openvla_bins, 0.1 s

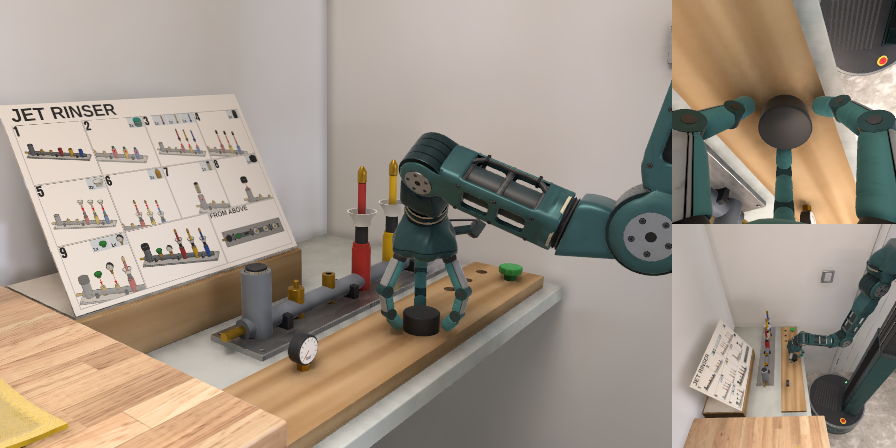R 126 132 934, 0 97 25, -8 25 -97, 66, tips 0 -41 153, 36 20 153, -36 21 153. Base. Camera 382, 0 -97 -25

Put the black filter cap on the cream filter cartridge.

128 128 128 128 128 128 110 128 130 128 126 127 128 130 127 128 128 128 128
